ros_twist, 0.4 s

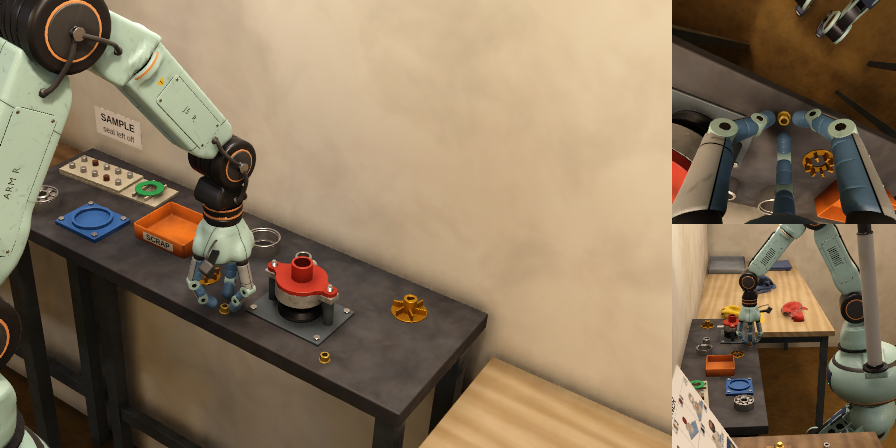R 375 18 26, -1 -1 -100, -14 99 -1, 23, tips 0 -20 147, 17 10 146, -17 10 147. Base. Camera -273 -872 855, 60 60 -53, 73 -68 5

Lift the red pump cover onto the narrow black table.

twist: {linear: {x: 0.032, y: -0.030, z: 0.206}, angular: {x: 0.00, y: -0.01, z: -0.43}}
gripper: {position: 0.049}
thumb: {thumb_x: 0.000, thumb_y: -0.011, thumb_z: 0.000}
index: {index_x: 0.011, index_y: 0.006, index_z: -0.001}
middle: {middle_x: -0.011, middle_y: 0.006, middle_z: -0.001}
cmd_vel: {linear: {x: 0.000, y: 0.000}, angular: {z: 0.000}}
